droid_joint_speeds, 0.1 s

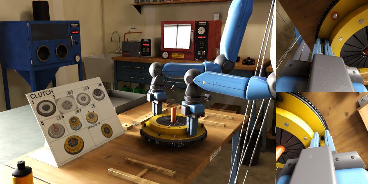R joints -5 5 87 0 -93 -21, 469 -180 901, 0 0 -100, 45 -89 0, 18. L joints -35 -8 102 0 -94 62, 333 38 903, 0 0 -100, 45 -89 0, 11. Torso joints 839. Base. Camera 516 1194 1343, 3 -97 -23, -100 -3 -1

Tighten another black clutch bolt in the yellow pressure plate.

[0.03, 0.01, -0.01, -0.01, 0.00, 2.12, 1.00, 0.06, -0.04, 0.04, 0.01, 0.01, -2.22, 1.00, 0.000, 0.000, 0.000, 0.00]
